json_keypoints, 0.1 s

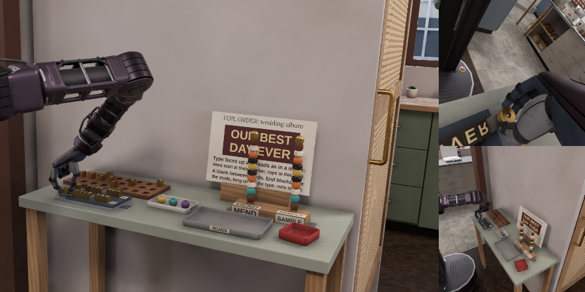R 392 -6 31, 0 -1 -100, -65 76 0, 16, tips 11 25 104, 21 53 105, 5 53 105, -9 36 47, -18 35 43. Base. Camera -552 -1042 462, 84 49 -21, 51 -86 5
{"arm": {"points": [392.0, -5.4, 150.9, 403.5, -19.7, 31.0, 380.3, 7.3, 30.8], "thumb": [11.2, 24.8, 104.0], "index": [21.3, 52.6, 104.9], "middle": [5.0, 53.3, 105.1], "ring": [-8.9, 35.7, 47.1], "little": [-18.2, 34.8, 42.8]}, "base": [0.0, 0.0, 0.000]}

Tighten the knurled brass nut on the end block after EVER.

{"arm": {"points": [390.9, -6.0, 152.5, 392.6, -16.1, 32.5, 389.8, 4.4, 32.6], "thumb": [15.2, 41.8, 98.0], "index": [18.3, 43.6, 101.9], "middle": [5.0, 44.3, 101.1], "ring": [-9.1, 35.9, 46.8], "little": [-17.6, 34.0, 43.4]}}
